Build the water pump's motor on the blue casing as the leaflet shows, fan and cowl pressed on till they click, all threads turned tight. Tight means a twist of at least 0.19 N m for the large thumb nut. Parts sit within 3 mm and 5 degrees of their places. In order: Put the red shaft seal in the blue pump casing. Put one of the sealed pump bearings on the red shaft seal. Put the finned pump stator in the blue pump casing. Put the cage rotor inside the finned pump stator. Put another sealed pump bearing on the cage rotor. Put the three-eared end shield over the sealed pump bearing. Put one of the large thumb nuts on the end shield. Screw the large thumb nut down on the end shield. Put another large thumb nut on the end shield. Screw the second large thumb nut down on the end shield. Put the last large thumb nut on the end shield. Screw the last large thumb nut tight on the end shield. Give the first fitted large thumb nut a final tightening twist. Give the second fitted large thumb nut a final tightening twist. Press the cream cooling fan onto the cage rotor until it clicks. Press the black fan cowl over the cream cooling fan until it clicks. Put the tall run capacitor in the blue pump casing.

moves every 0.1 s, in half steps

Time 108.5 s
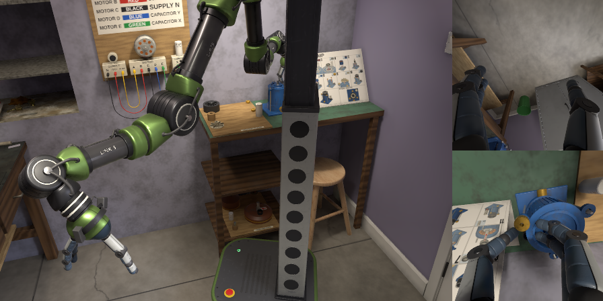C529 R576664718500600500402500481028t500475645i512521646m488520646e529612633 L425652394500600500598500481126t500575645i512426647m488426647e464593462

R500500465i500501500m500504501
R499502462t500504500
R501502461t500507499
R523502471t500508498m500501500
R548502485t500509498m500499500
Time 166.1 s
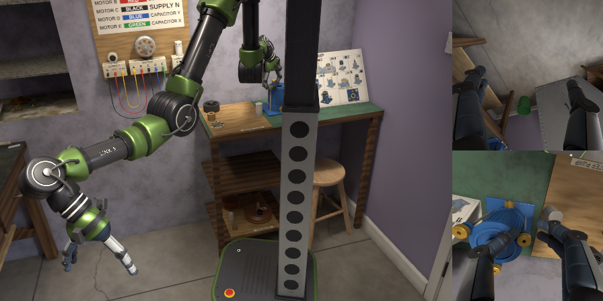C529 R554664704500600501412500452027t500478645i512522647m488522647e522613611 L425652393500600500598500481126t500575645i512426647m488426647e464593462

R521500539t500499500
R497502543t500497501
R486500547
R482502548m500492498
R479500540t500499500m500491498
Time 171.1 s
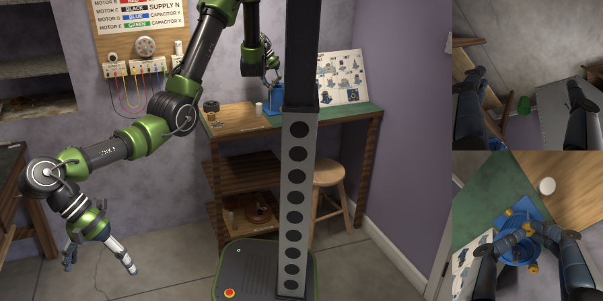C529 R553663708500600501406500535007t500489642i512512645m488514645e525613628 L425652394500600500598500481126t500575645i512426647m488426647e464593462

R502506502498548500500
hold
hold
hold
R502506502500504502500
hold
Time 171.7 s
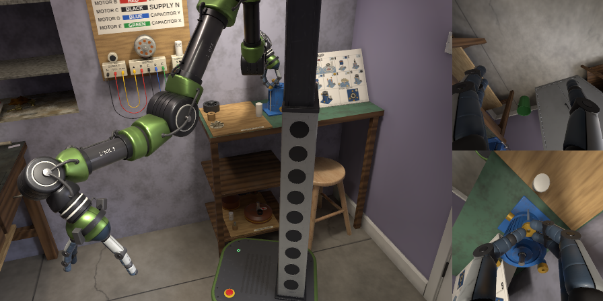C529 R552663708500600500412500548007t500489642i512512645m488514646e525612632 L425652393500600500598500481126t500575645i512426647m488426647e464593462

hold
R502502502500500500500
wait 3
R502500502500500500500
hold
hold
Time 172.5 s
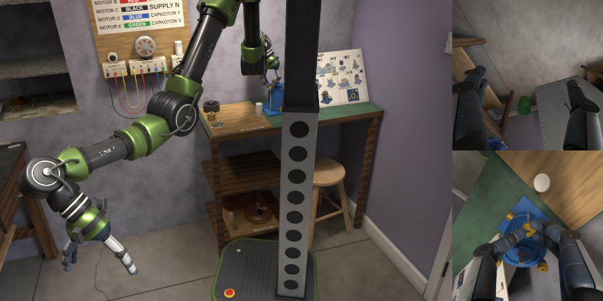C529 R552663708500600500412500547007t500489642i512512645m488514646e525612631 L425652394500600500598500481126t500575645i512426647m488426647e464593462

hold
Rm500483492
Rt500514494i500489495m500486494
Rt500503499i500498498m500495498
Rt500492503i500507501m500505501
Rt500488504i500510502m500508501
Rt500486504i500511502m500509501
Rt500487503i500506501
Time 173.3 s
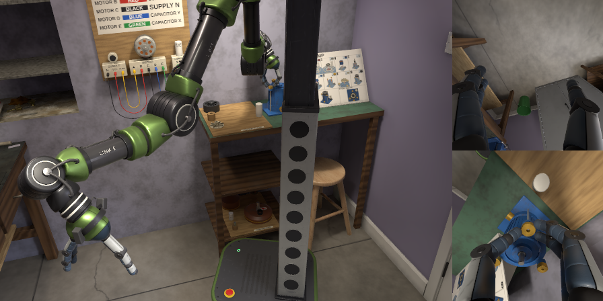C529 R552663708500600500412500547023t500480645i512520646m488520646e525612632 L425652394500600500598500481126t500575645i512426647m488426647e464593462

Rt500496500m500502500
Rt500500499
R502502500500478502500t500503499
R502506502500442502500
R502508502500408500500
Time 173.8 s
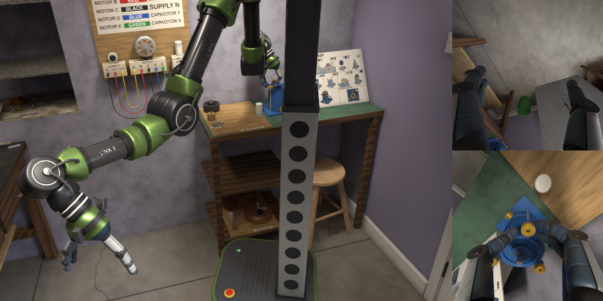C529 R552663708500600500407499537029t500477645i512522647m488523647e525612630 L425652394500600500598500481126t500575645i512426647m488426647e464593462

R502506500500388500500
R502502500502404498500
R502498500502440498500
R504498501502472498500
hold
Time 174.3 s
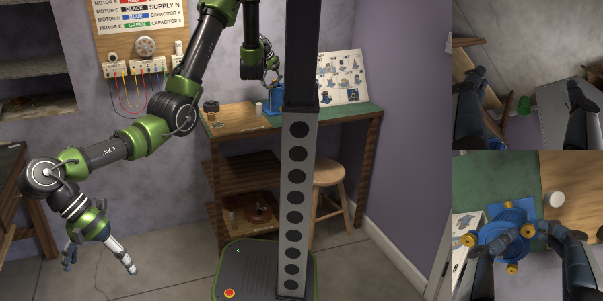C529 R552664708500600500402500482028t500477645i512522647m488522647e523613620 L425652394500600500598500481126t500575645i512426647m488426647e464593462

hold
R502502502
Rt500504500i500495500m500495500
Rt500511500i500488500m500488500
Rt500506498i500495498m500495498
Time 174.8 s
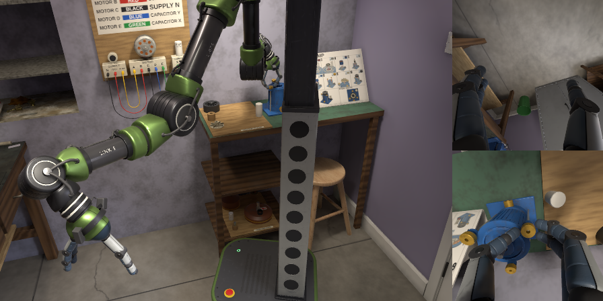C529 R553664708500600500402500481021t500480645i512519647m488519647e523613620 L425652394500600500598500481126t500575645i512426647m488426647e464593462

Rt500499500i500497500m500497500
Rt500505499i500497499m500496499
Rt500515495i500489497m500488497
Rt500525489i500482493m500481493
Rt500527487i500480492m500479491
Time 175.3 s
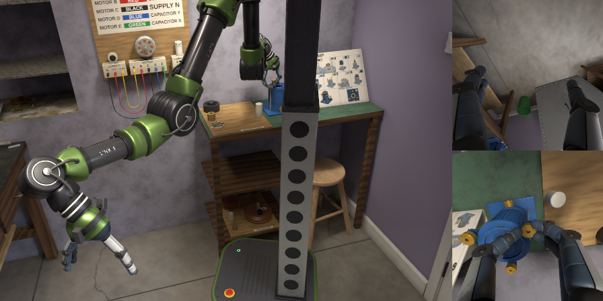C529 R553664708500600500402501481014t500483645i512514646m488516647e523613620 L425652394500600500598500481126t500575645i512426647m488426647e464593462

R502500500500506502500
R500502500500528502500t500524488m500479491
R500502500498554502500i500481491
R502508500498572500500t500516492i500484493m500483493
R502508502498580500500
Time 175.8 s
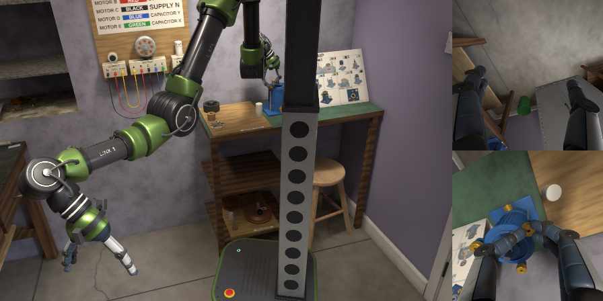C529 R553663708500600501400500509006t500489642i512512646m488514646e524613624 L425652393500600500598500481126t500575645i512426647m488426647e464593462

R502508502498584500500t500518491i500483492m500482492
R502508502498578500500
R503508504500556500500
R501508506500532502500
hold
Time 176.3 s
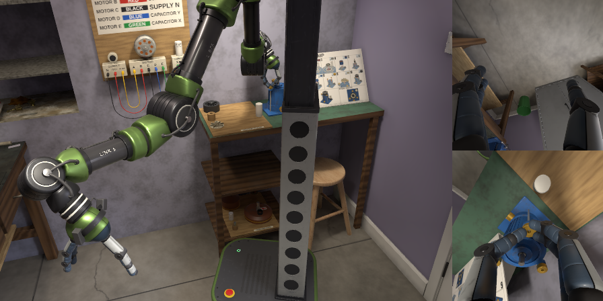C529 R552663708500600500412500547006t500490642i512511646m488515647e525612631 L425652393500600500598500481126t500575645i512426647m488426647e464593462

hold
hold
R503502504500500500500
hold
hold
hold
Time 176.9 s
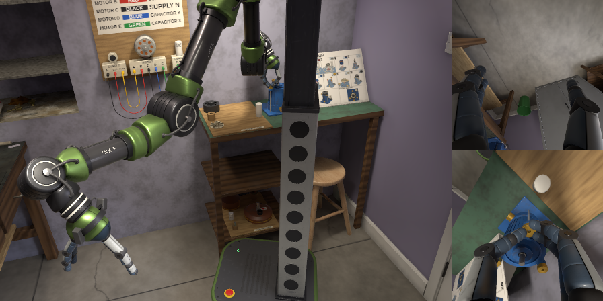C529 R552663708501600500411501547006t500490642i512511646m488515647e525612631 L425652394500600500598500481126t500575645i512426647m488426647e464593462

hold
R502500502500500500500
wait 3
Rt500517492i500485492
Rt500508496i500493495m500488495
Rt500495502i500505499m500500499
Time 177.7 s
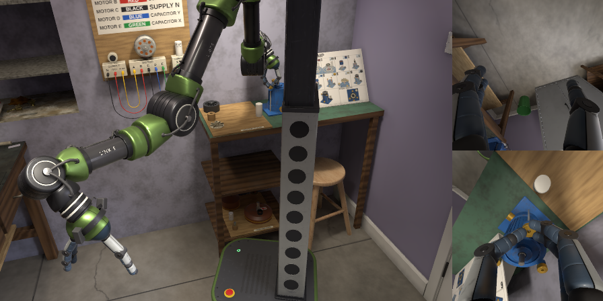C529 R552663708501600500411501546006t500490642i512510646m488515647e525612631 L425652394500600500598500481126t500575645i512426647m488426647e464593462

Rt500487503i500512500m500507500
Rt500485504i500513502m500508501
Rt500486503i500510502m500508501
Rt500495501i500504501m500504500
Rm500501500
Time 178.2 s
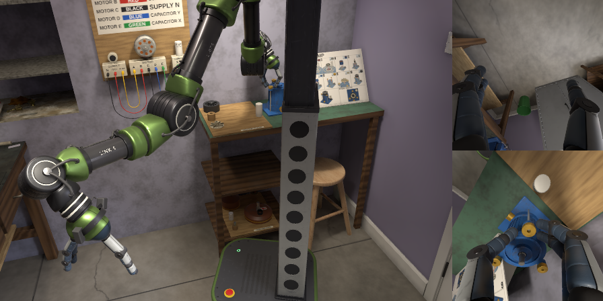C529 R552663708501600500411501547031t500475646i512523647m488523647e525612631 L425652394500600500598500481126t500575645i512426647m488426647e464593462

R502496502500502502500t500502500
R503476504500506502500
R509460506500502502500
R524454510500488500500
R543462513500472500500
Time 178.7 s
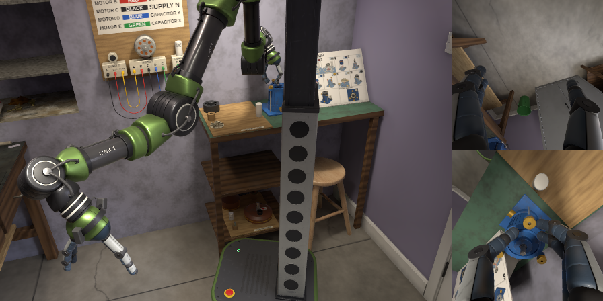C529 R554657709500600500411500545029t500477646i512523647m488523647e525612632 L425652394500600500598500481126t500575645i512426647m488426647e464593462

R555474515500460500500
R561486513500456500500
R564494515500454500500
R564500515500452500500
R564504517500452500500
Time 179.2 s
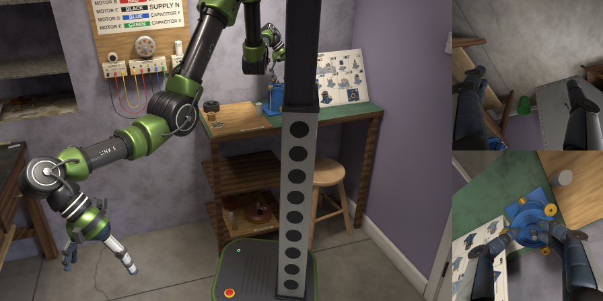C529 R566654712499600500401499515029t500477646i512523647m488523647e527612633 L425652394500600500598500481126t500575645i512426647m488426647e464593462

R564506515502454498500
R562510515502454498500
R557514514502458498500
R547520512502466500500
R536522510502476500500
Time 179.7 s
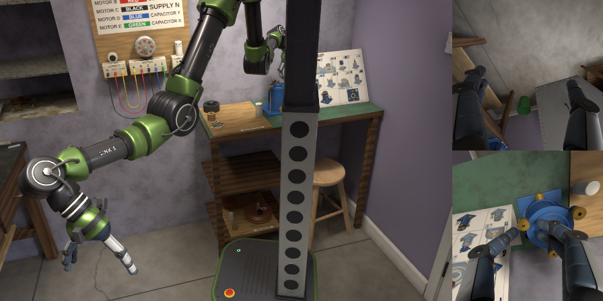C529 R577657715500600500401500485029t500477646i512523647m488523647e529612633 L425652394500600500598500481126t500575645i512426647m488426647e464593462

R521516506500486500500
hold
R504504501
R502502500
hold
hold
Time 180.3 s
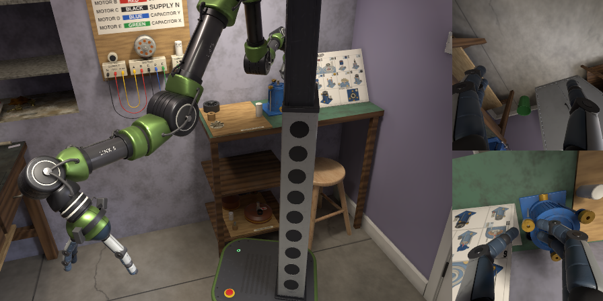C529 R579659715500600500402500481029t500477646i512523647m488523647e530612633 L425652394500600500598500481126t500575645i512426647m488426647e464593462

R502508502
R502518502500498500500
R500526502
R500530502
R510524508
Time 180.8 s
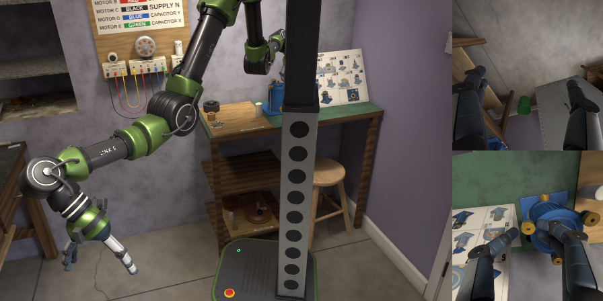C529 R579662715500600500402500480029t500477646i512523647m488523647e530612632 L425652394500600500598500481126t500575645i512426647m488426647e464593462

R520514519
R522504531
R511502539
R486500525i500496499
R462500503i500492498
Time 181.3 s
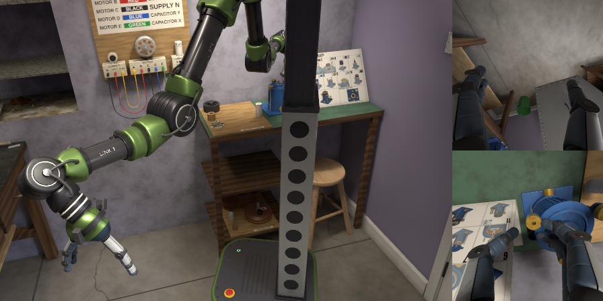C529 R580664720500600500402500480032t500477646i512528648m488523647e532610637 L425652393500600500598500481126t500575645i512426647m488426647e464593462

R460500481i500492498
R474500470
R492500467i500500501
R500502465i500501501
R501504461m500504500
